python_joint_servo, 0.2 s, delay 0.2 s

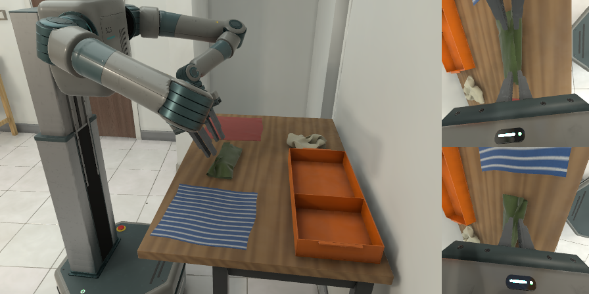R joints 76 26 -112 139 33 -90 35, 450 -69 68, 46 11 -88, -88 12 -45, 14. L joints 83 23 -117 137 -144 83 30, 462 57 70, 45 -11 -89, -89 4 -46, 14. Torso joints 772. Base. Camera 639 -1117 625, -13 88 -45, 99 14 -1
right.servo_j([1.334, 0.461, -1.962, 2.429, 0.568, -1.563, 0.614])
right.gripper.move(0.014)
left.servo_j([1.447, 0.406, -2.047, 2.384, -2.517, 1.454, 0.526])
left.gripper.move(0.014)
torso.move(0.772)
base.move(0.000, 0.000, 0.000)

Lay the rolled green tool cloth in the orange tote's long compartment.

right.servo_j([1.402, 0.531, -1.884, 2.305, 0.868, -1.321, 0.440])
left.servo_j([1.513, 0.454, -1.987, 2.240, -2.209, 1.196, 0.300])
